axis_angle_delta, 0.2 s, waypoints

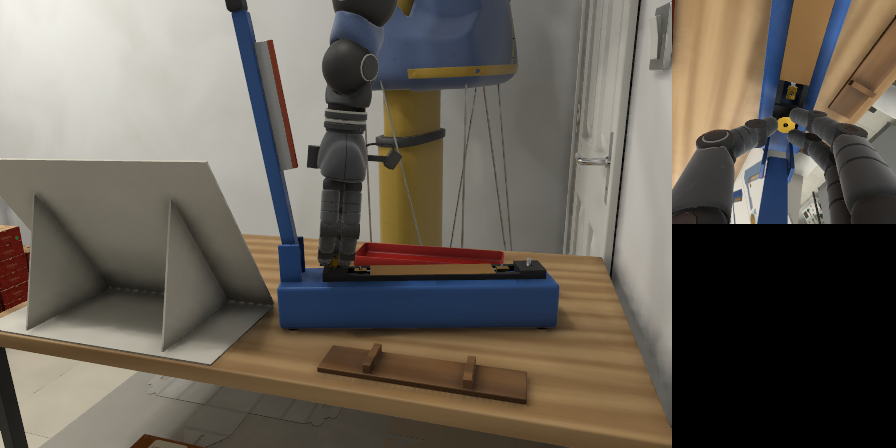R 254 -1003 111, -9 -8 -99, 64 -77 1, 13, tips 0 -19 176, 15 17 178, -15 16 177. Base. Camera 694 -1597 356, -57 78 -27, 81 58 -4

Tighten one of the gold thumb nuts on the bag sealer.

position: 0.1 0.0 0.0; rotation: 0.00 0.00 -1.00 19.5; gripper: 0.0; thumb: 0.0 1.0 -0.4; index: 0.0 -0.8 -0.3; middle: 0.0 -0.7 -0.3
base: 0.0 0.0 0.0
